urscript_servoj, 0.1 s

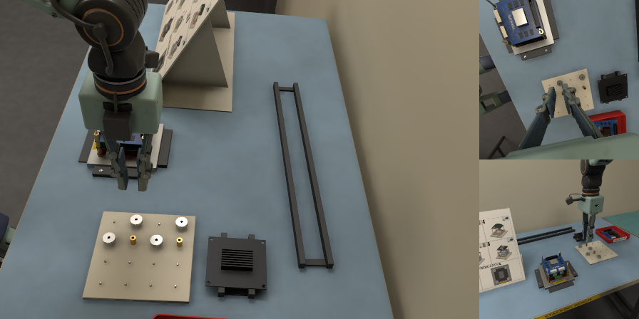R joints -1 12 -6 104 2 63 -96, 467 -34 120, 0 0 -100, 100 0 0, 18. Torso joints 225. Base. Camera 585 -499 675, 6 68 -73, 100 1 9
servoj([-0.0201, 0.2133, -0.1122, 1.8198, 0.0280, 1.1077, -1.6691])
rq_move(221)
set_torso([0.225])
set_base([0.000, 0.000, 0.0000])

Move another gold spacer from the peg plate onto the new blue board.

servoj([0.0390, 0.2512, -0.1355, 1.8403, 0.0339, 1.0495, -1.7537])
